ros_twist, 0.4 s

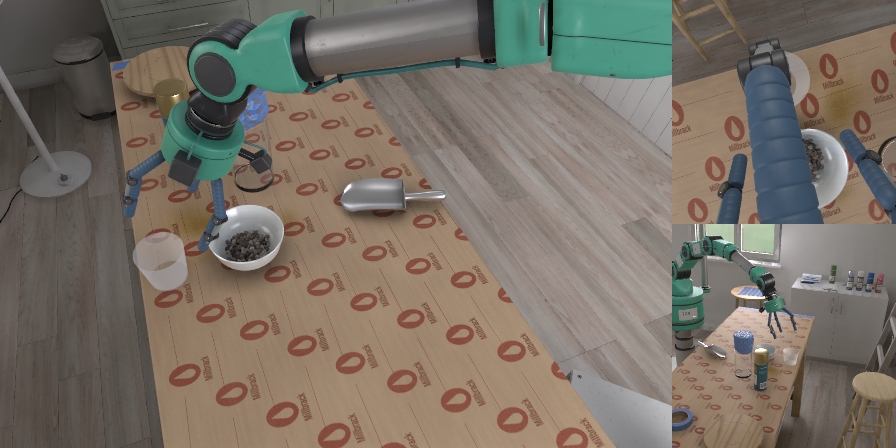R 1107 236 168, 39 21 -90, 89 -33 31, 121. Camera 670 599 748, 26 -60 -76, -91 -41 1

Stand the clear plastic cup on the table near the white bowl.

finished: true
